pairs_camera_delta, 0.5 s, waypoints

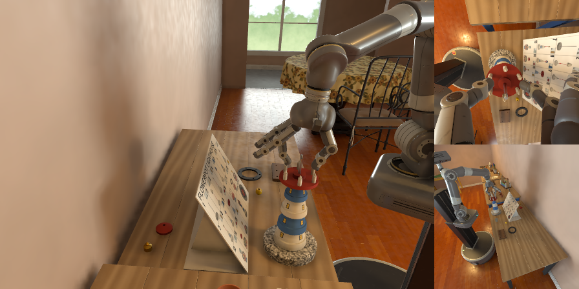R 234 43 888, -9 90 42, -97 -17 15, 53, tips 0 -39 176, 30 122 160, 0 37 178, -30 124 157. Base. Camera 759, 1 -90 -43

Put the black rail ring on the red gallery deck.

position x=-15 y=-68 z=+185 rotation rx=-0.4 ry=+12.4 rz=+3.2 grip=+42 thumb thumb_x=+0 thumb_y=-21 thumb_z=+0 index index_x=+0 index_y=+3 index_z=-2 middle middle_x=+0 middle_y=+21 middle_z=+0 ring ring_x=+0 ring_y=+0 ring_z=+0 | base forward=+0 left=+0 turn_left=+0.0
